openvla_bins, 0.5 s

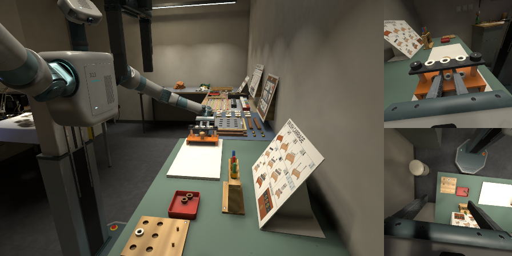R -131 -140 505, 2 95 30, 20 -30 93, 128. L 72 39 1383, -15 62 -77, -99 -3 17, 29. Base. Camera 528, -3 -95 -30

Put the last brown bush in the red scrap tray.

128 128 128 128 128 128 255 141 117 151 128 128 128 57 128 128 128
